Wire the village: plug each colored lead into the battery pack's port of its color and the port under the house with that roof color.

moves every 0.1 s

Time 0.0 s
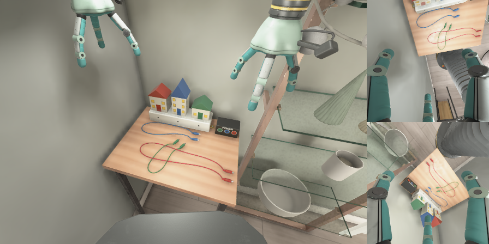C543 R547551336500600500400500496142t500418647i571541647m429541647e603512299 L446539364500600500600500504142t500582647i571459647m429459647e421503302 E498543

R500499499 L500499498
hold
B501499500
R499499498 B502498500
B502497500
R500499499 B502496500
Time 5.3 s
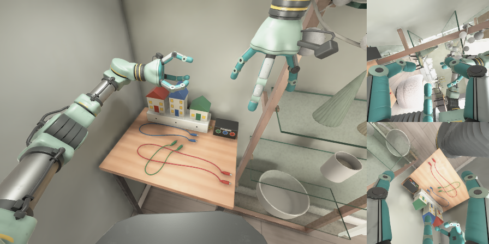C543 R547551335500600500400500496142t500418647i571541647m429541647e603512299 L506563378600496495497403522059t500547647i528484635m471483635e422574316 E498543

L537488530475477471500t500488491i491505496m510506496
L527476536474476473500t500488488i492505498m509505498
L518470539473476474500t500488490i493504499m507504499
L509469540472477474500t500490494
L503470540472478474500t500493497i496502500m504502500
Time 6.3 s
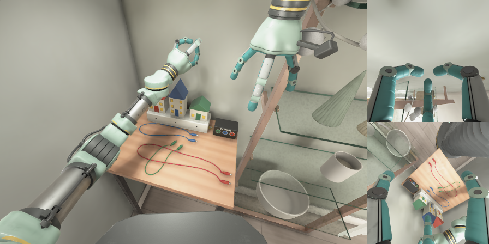C543 R547551336501600500400501496142t500418647i571541647m429541647e603512299 L512546412557462572418476552021t500520632i515491632m485491632e440591313 E498543

L491501521471487478500t500499499i498501499m502501499
L492509518469487478500t500498498i495503497m506503497
L494516514467487478500t500499500i499501500m501500500
L497524509464487479500t500497500i497502499m502501499
L500532503461487479500t500499502i503498502m497498502
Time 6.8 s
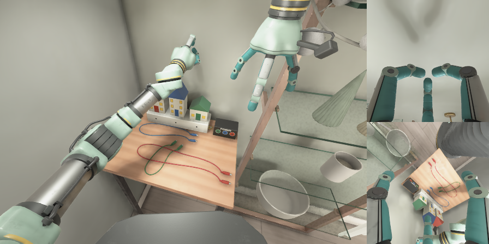C543 R547551335501600500400501496142t500418647i571541647m429541647e603512299 L508554420532488594410527534014t500517632i512493631m487493631e442584316 E498543

L504539495459487481500t500500501
L508543486458488483500
L511545478458489487500
L512546471459490491500
L511546464460492495500
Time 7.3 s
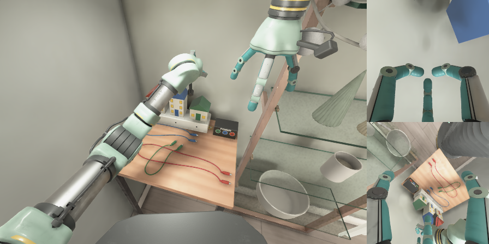C543 R547551336501600500400501496142t500418647i571541647m429541647e603512299 L512574413519541589417556492019t500517633i515491633m485491633e457584315 E498543

L509545459460493498500
L506544456461495501500e529492496
L503544456462497502500e517486501
L497545458463499502500e507486504
L492547462463500501500e505488503
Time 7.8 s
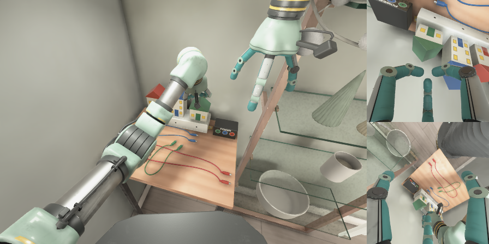C543 R547551336501600500400501496142t500418647i571541647m429541647e602512299 L514596394515583554419541459019t500517633i515491633m485491633e467582314 E498543

L488551467464500497500
L486555472466499493500
L484558476468497488500
L482560480470494484500
L481560483472490480500
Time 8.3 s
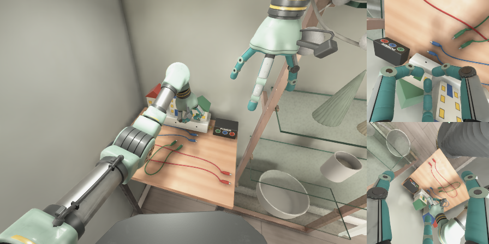C543 R547551336501600500400501496142t500418647i571541647m429541647e603512299 L509621382528596510426528439019t500517633i515491633m485491633e466584314 E498543

L480559485475487478500
L482551487479487480500
L485540490484488483500
L490523493491492490500
L495510495
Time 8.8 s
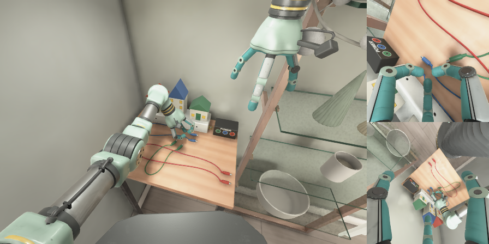C543 R547551335501600500400501496142t500418647i571541647m429541647e603512299 L504640378551586492444525421019t500517633i515491633m485491633e459589313 E498543

hold
hold
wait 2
L505502496500499500500
L510506495500497500500
L515513494500495500500
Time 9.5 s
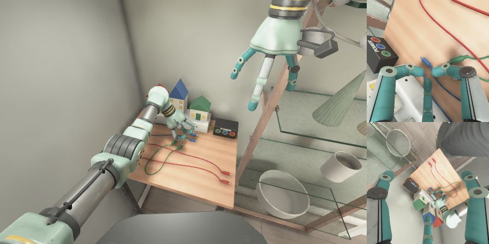C543 R547551336501600500400501496142t500418647i571541647m429541647e603512299 L505641378551586493445525420019t500517633i515491633m485491633e459590313 E498543

L516517494500493500500
L512519495500494500500
L508517496500495499500
L502514497
L500510497
